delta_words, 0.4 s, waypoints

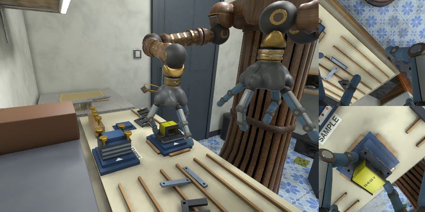R 40 304 668, -5 99 9, 88 0 48, 89, tips 0 -54 179, 145 0 158, 0 54 179, -146 0 157. L 298 206 503, 0 100 0, 87 0 49, 88, tips 0 54 179, 146 0 157, 0 -54 179, -146 0 158. Camera 391, 1 31 95, 100 -2 0

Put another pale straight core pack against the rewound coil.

R left 6 up 25 away 37 tipnear 1 close 1t500500500i500500500m500500500r501500500 L left 41 down 25 near 11 tipnear 1 cw 20 tipleft 1 open 1t500500500i500500500m500500500r500500500
